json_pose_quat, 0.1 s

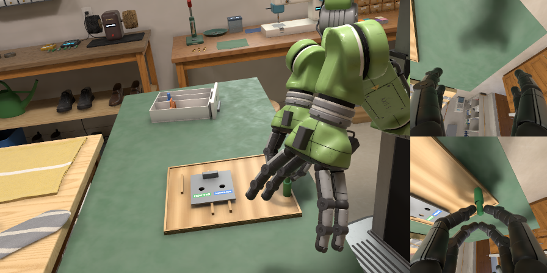R 482 166 76, 43 29 -86, -56 83 0, 12, tips 19 -11 147, 18 17 146, -18 6 147, -18 -8 147. L 592 389 169, 48 12 -87, -23 97 0, 126, tips 18 74 147, 18 -74 147, -18 -75 147, -18 74 147. Base. Camera 817 782 551, -23 -86 -46, -94 33 -13
{"right": {"position": [0.482, 0.166, 0.076], "rotation": [0.257, -0.281, 0.921, 0.078], "gripper": 0.012, "thumb": [0.019, -0.011, 0.147], "index": [0.018, 0.017, 0.146], "middle": [-0.018, 0.006, 0.147], "ring": [-0.018, -0.008, 0.147]}, "left": {"position": [0.592, 0.389, 0.169], "rotation": [0.256, -0.112, 0.960, 0.030], "gripper": 0.126, "thumb": [0.018, 0.074, 0.147], "index": [0.018, -0.074, 0.147], "middle": [-0.018, -0.075, 0.147], "ring": [-0.018, 0.074, 0.147]}, "base": [0.000, 0.000, 0.000]}

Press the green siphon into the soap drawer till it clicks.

{"right": {"gripper": 0.005, "thumb": [0.019, -0.008, 0.147], "index": [0.018, 0.015, 0.146], "middle": [-0.018, 0.004, 0.146], "ring": [-0.018, -0.005, 0.146]}, "left": {"rotation": [0.255, -0.112, 0.960, 0.031], "middle": [-0.018, -0.074, 0.147]}}
